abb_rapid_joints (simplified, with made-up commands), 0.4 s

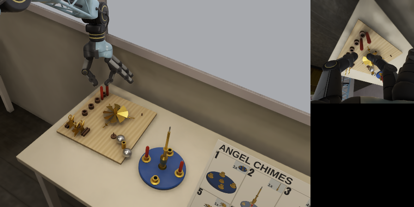R joints 4 73 -10 53 3 67 71, 869 -157 123, -25 -10 -96, 18 -98 5, 24, tips 0 -25 176, 30 125 157, 0 23 179, -30 124 157. Torso joints 638. Camera 24 -406 852, 72 1 -70, 10 -99 9
MoveAbsJ [4.0,72.9,-10.3,53.4,2.6,67.5,70.7], v10, fine, tool0;
g_MoveTo 24.3;
Set_thumb [0.0,-25.0,175.9];
Set_index [30.3,125.0,156.6];
Set_middle [0.0,22.6,178.5];
Set_ring [-30.3,124.3,157.3];
Set_torso [638.0];

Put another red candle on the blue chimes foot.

MoveAbsJ [3.9,73.4,-10.2,52.7,2.7,67.2,70.8], v20, fine, tool0;
g_MoveTo 24.4;
Set_thumb [0.0,-24.9,176.0];
Set_index [30.3,124.9,156.8];
Set_middle [0.0,22.5,178.6];
Set_ring [-30.3,124.4,157.6];
